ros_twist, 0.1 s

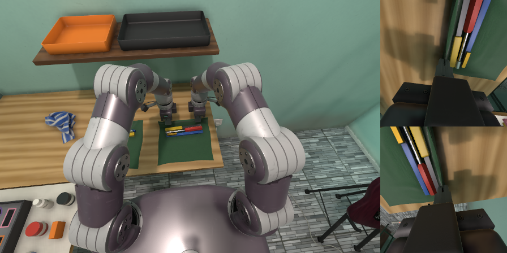R 493 -93 802, 0 0 -100, 100 0 0, 2. L 491 52 802, -1 0 -100, -100 0 1, 2. Base. Head -6 56. Camera 14 -7 1461, 55 -5 -83, -10 -100 0

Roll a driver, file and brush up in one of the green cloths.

right_twist: {linear: {x: -0.040, y: -0.001, z: 0.008}, angular: {x: 0.00, y: 0.00, z: 0.00}}
right_gripper: {position: 0.000}
left_twist: {linear: {x: -0.050, y: 0.001, z: 0.008}, angular: {x: 0.00, y: 0.00, z: 0.00}}
left_gripper: {position: 0.000}
cmd_vel: {linear: {x: 0.000, y: 0.000}, angular: {z: 0.00}}
head: {pan: 0.00, tilt: 0.00}
